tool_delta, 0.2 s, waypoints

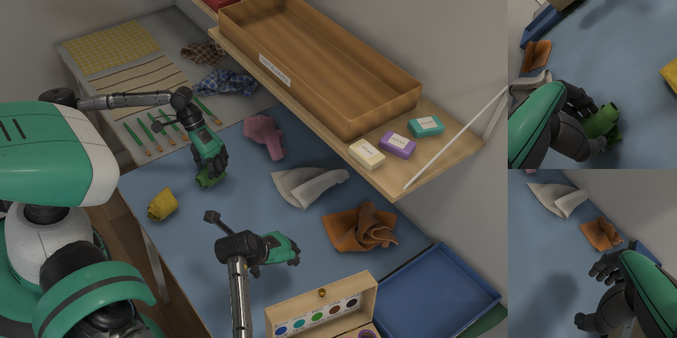R 45 963 572, 1 100 0, 75 -1 66, 60, tips 15 9 124, 21 84 125, 4 84 125, -13 85 121, -27 87 109. L -128 1045 927, -4 100 3, -71 -5 70, 38, tips 15 -21 124, 21 -73 125, 4 -73 126, -13 -73 122, -28 -75 110. Base. Camera 1092, 1 75 67, 100 -1 0

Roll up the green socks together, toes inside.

R500500500500500500499i500500500m500500500 L500497496485499500496t500499500i500501500m500501500r500503500l500503500 B500500500
